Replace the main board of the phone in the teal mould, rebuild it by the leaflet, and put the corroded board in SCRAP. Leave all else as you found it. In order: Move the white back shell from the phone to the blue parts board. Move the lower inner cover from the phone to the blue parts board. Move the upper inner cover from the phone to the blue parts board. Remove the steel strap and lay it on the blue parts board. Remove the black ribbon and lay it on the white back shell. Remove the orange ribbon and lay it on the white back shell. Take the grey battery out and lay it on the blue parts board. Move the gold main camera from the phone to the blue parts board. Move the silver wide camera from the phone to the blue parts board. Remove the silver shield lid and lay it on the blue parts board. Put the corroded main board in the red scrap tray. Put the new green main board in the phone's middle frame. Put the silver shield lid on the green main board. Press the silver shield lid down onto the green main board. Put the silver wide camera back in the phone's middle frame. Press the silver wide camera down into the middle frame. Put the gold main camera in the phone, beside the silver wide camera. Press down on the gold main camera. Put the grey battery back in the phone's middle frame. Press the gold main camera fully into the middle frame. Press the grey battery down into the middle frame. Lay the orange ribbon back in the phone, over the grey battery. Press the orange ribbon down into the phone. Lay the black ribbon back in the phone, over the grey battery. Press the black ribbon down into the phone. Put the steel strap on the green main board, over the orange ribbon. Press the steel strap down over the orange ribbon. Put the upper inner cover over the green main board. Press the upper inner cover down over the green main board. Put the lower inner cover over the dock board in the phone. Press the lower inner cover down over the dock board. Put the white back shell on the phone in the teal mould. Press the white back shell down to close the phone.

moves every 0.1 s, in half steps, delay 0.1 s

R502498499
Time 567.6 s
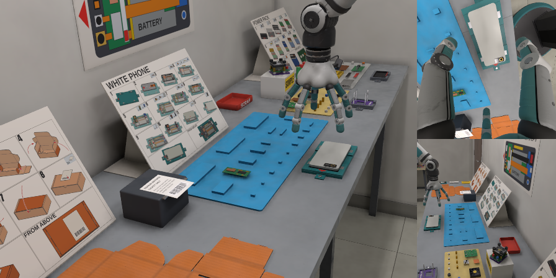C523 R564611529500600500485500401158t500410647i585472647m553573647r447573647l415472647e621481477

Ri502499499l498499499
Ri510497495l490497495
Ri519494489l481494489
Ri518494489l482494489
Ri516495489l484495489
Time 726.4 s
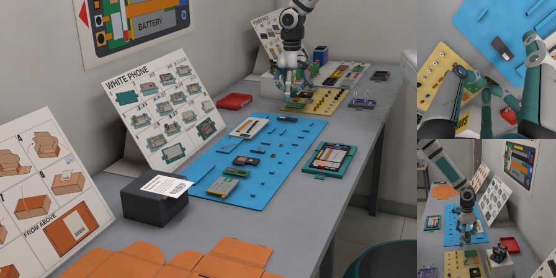C523 R564627636500600499417501555009t500487632i596469641m507511633r493509631l404469642e623487598

R408498586502484501500
R396498570
R391498560
R392498556
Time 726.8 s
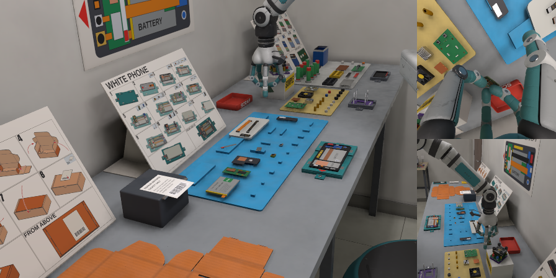C523 R544627654501600499411501546009t500487632i596469641m507511633r493509631l404469642e612500608

R397500553
R409504547
R422510540
R436520533
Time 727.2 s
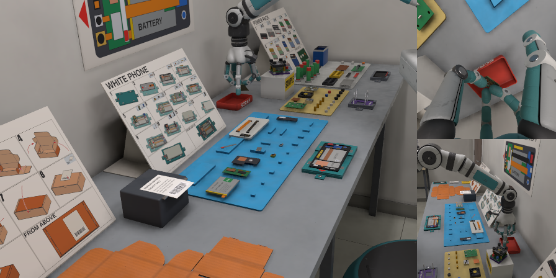C523 R522627665501600499411501546009t500487632i596469641m507511633r493509631l404469642e600520615

R461540520
R483554508
R498556501
R502552501
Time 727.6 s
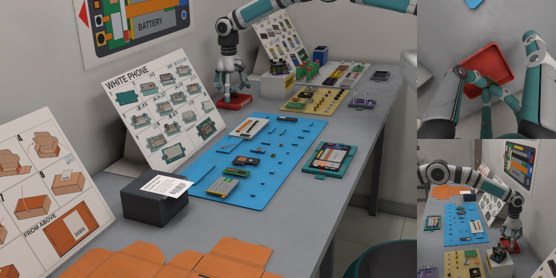C523 R514637669501600499412501547009t500487632i596469641m507511633r493509631l404469642e594537618

R502542499
R501528498
R501516498
R502510501
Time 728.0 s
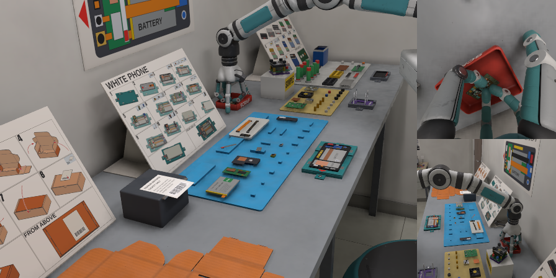C523 R514646669500600500412501547009t500487632i596469641m507511633r493509631l404469642e593543619

hold
hold
Rt500502499r501500500l499500499
Rt500501500m499498499l500500499
Rt500499500m500501500r500501500l500500501
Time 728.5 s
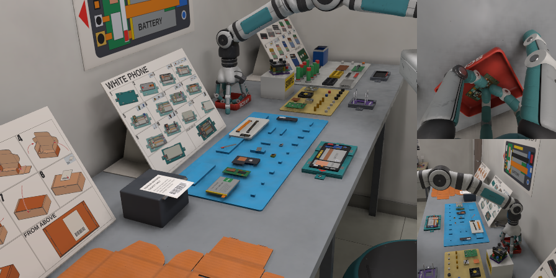C523 R514646669500600500412500547009t500487632i596469641m507511633r493509631l404469642e593544619

Rl501500501
Rm501501500r499501500l501500501
Rt500498500m501501500r499502500l505502502
Rt500497500m502502500r498503500l500500499
